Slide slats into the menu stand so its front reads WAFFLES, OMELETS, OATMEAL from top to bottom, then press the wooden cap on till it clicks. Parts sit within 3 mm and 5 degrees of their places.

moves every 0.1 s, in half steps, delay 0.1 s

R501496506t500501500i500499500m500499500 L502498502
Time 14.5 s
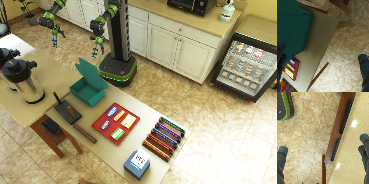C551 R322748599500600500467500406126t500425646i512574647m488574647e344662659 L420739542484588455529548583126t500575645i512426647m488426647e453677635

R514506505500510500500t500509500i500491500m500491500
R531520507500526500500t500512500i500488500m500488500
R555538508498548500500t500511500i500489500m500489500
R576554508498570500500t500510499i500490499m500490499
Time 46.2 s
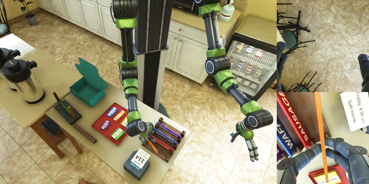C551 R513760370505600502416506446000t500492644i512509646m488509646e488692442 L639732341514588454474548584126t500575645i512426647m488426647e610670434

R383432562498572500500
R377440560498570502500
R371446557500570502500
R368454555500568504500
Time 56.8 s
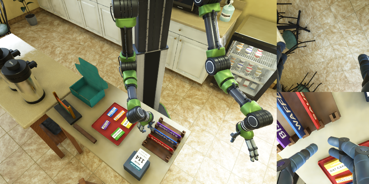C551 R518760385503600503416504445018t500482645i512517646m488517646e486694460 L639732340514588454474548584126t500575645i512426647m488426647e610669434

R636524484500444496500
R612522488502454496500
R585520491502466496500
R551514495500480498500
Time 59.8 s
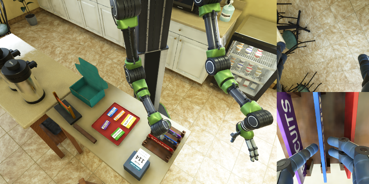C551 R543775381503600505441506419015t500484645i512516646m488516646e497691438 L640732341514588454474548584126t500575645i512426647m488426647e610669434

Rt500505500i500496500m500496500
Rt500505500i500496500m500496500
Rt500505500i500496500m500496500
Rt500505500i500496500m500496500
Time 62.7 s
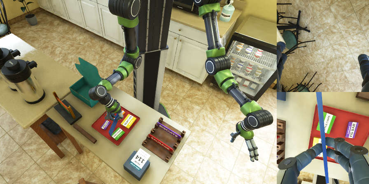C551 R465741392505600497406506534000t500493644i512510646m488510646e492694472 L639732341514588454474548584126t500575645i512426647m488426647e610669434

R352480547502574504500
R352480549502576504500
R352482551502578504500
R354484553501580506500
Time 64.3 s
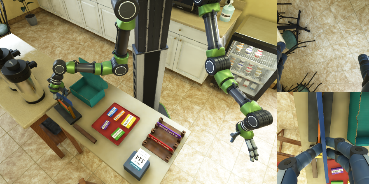C551 R377735428497600509559494581000t500493644i512510646m488510646e471693458 L639732340514588454474548584126t500575645i512426647m488426647e610669434

hold
R495498506502504502500
hold
hold
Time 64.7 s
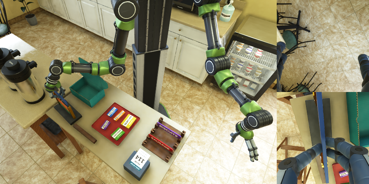C551 R372736431497599511568494573000t500493644i512510646m488510646e468693458 L639732340514588454474548584126t500575645i512426647m488426647e610669434

R500510500
R498520500
R498528500500498500500i500480490
R500528500
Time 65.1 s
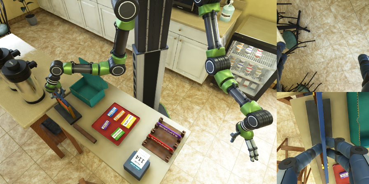C551 R372737430497599511568494573000t500493644i512510646m488510646e469693458 L639732340514588454474548584126t500575645i512426647m488426647e610669434

R502524500498498498500
R506520499496500496500
R502518502493500493500
R500518504491500491500
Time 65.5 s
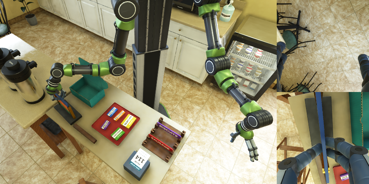C551 R372741430498599511567494574000t500493644i512510646m488510646e468693458 L639732340514588454474548584126t500575645i512426647m488426647e610669434

R497514506491500491500
hold
hold
hold
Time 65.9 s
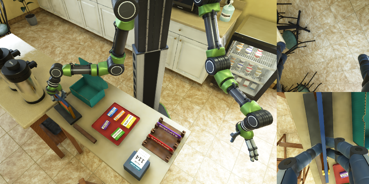C551 R372744430502600506567494574000t500493644i512510646m488510646e466692458 L639732341514588454474548584126t500575645i512426647m488426647e610669434

hold
R500512502
R500528502
R500540504
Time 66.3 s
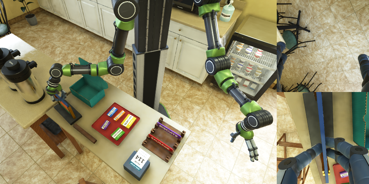C551 R372745430503600506567494574000t500493644i512510646m488510646e466692458 L639732340514588454474548584126t500575645i512426647m488426647e610669434

R500540504498500500500
R500534504
R500526502
R500516502
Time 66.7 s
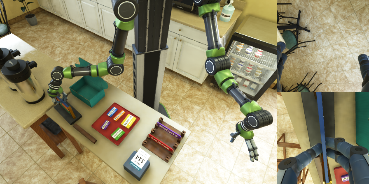C551 R372752430503600505567494574000t500493644i512510646m488510646e466692458 L639732340514588454474548584126t500575645i512426647m488426647e610669434

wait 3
R502498502t500515493i500485493m500485493
Rt500505498i500495498m500495498
R502496502t500499500i500501500m500501500
R500494502t500498500i500502500m500502500
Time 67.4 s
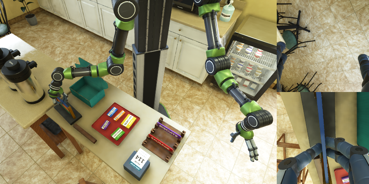C551 R372753430503600505567494574001t500492645i512510646m488510646e466692458 L639732340514588454474548584126t500575645i512426647m488426647e610669434

Rt500497500i500503500m500503500
R500490502t500496500i500504500m500504500
R502478502t500486500i500512500m500513500
R504466502t500481500i500517500m500517500
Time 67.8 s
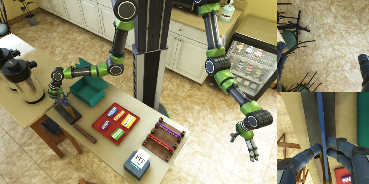C551 R371752430503600505567494574009t500488645i512514646m488514646e466692458 L639732340514588454474548584126t500575645i512426647m488426647e610669434

R513460493t500483500i500514500m500514500
R526460483
R548460465498500502500
R570460447496500502500
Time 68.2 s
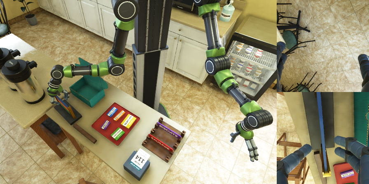C551 R374746428503600505567494574042t500470645i512529646m488529646e467692458 L639732341514588454474548584126t500575645i512426647m488426647e610669434

R587468433496500502500
R596480424496500502500
R597508420496498502500
R591538419494496503500
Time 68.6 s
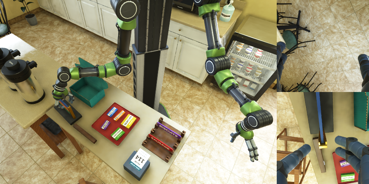C551 R387742417501600503567497574044t500469645i512530646m488530646e477694459 L639732340514588454474548584126t500575645i512426647m488426647e610669434

R580566424494496503500
R570586427494494503500
R562596428494492503500
R558600430491492505500
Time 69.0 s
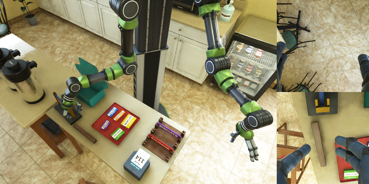C551 R400752404499600501565500576044t500469645i512530646m488530646e485694461 L639732341514588454474548584126t500575645i512426647m488426647e610669434

R553600431491490505500
R549596437489490505500
R537580452491492505500
R526562466494494503500
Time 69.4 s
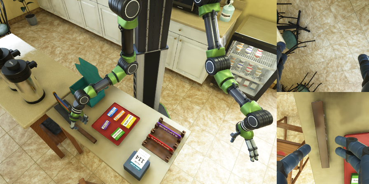C551 R408768392497600497561504579044t500469645i512530646m488530646e486694462 L639732340514588454474548584126t500575645i512426647m488426647e610669434

R514538481
R507520493
hold
hold
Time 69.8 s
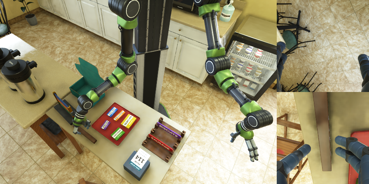C551 R410775389496600495559506580044t500469645i512530646m488530646e485694461 L639732340514588454474548584126t500575645i512426647m488426647e610669434

R500498502
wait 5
R500514504
R499530506
R500542504
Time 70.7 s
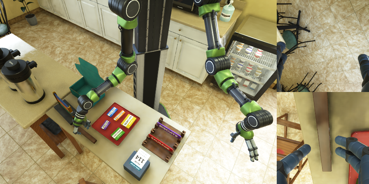C551 R410776389496600495559507580044t500469645i512530646m488530646e484694461 L639732340514588454474548584126t500575645i512426647m488426647e610669434

R500546504
R500544502
R500540504
R500526504
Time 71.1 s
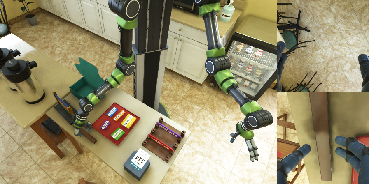C551 R410783389496600495559507581044t500469645i512530646m488530646e482694459 L639732340514588454474548584126t500575645i512426647m488426647e610669434

hold
R502504502
hold
hold
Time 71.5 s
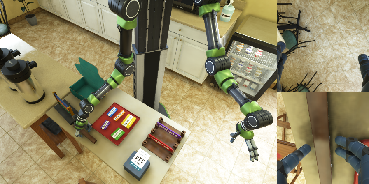C551 R410786389496600495559507580044t500469645i512530646m488530646e481694458 L639732340514588454474548584126t500575645i512426647m488426647e610669434

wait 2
Rt500503500i500496500m500496500
Rt500504500i500495500m500495500
hold
Rt500504500i500495500m500495500
